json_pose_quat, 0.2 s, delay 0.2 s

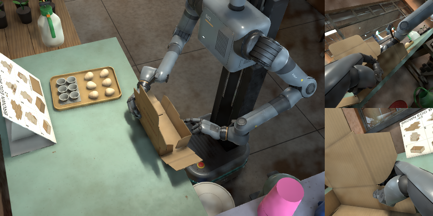R 505 25 843, 16 88 -45, 98 -7 20, 0, tips 17 41 123, 24 55 124, 6 52 124, -13 49 121. L 323 187 796, 50 -47 -73, -53 50 -68, 0, tips 36 -77 95, 30 -110 120, 6 -40 65, -13 -38 60. Base. Camera 962 914 2080, -35 -54 -76, -87 49 4
{"right": {"position": [0.505, 0.025, 0.843], "rotation": [0.290, -0.586, -0.617, -0.437], "gripper": 0.000, "thumb": [0.017, 0.041, 0.123], "index": [0.024, 0.055, 0.124], "middle": [0.006, 0.052, 0.124], "ring": [-0.013, 0.049, 0.121]}, "left": {"position": [0.323, 0.187, 0.796], "rotation": [0.146, -0.368, 0.854, -0.336], "gripper": 0.000, "thumb": [0.036, -0.077, 0.095], "index": [0.030, -0.110, 0.120], "middle": [0.006, -0.040, 0.065], "ring": [-0.013, -0.038, 0.060]}, "base": [0.000, 0.000, 0.000]}

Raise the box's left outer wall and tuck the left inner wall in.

{"right": {"position": [0.505, 0.025, 0.834], "rotation": [0.292, -0.591, -0.617, -0.429], "thumb": [0.020, 0.075, 0.104], "index": [0.022, 0.031, 0.112], "middle": [0.006, 0.038, 0.116], "ring": [-0.013, 0.045, 0.119]}, "left": {"position": [0.347, 0.177, 0.797], "rotation": [0.145, -0.368, 0.854, -0.337], "thumb": [0.035, -0.077, 0.094], "index": [0.030, -0.111, 0.120], "middle": [0.006, -0.040, 0.066]}}
